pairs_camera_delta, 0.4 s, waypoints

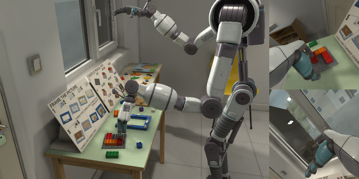R -85 -573 1813, -50 53 -68, -86 -33 38, 119, tips 21 -14 152, 30 130 154, 6 130 155. L -76 234 1329, -14 90 42, 6 -41 91, 48, tips 21 -10 153, 22 -103 154, 9 -54 93. Camera 1510, -3 -92 -38

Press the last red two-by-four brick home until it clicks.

R: position x=-4 y=-1 z=-4 rotation rx=+0.2 ry=+0.0 rz=+0.0 thumb thumb_x=+0 thumb_y=+0 thumb_z=+0 middle middle_x=+0 middle_y=+0 middle_z=+0 | L: position x=-1 y=-20 z=-7 rotation rx=+3.1 ry=+0.2 rz=-0.6 grip=+2 thumb thumb_x=+0 thumb_y=+0 thumb_z=+0 index index_x=+0 index_y=-3 index_z=+0 middle middle_x=+0 middle_y=+0 middle_z=+0
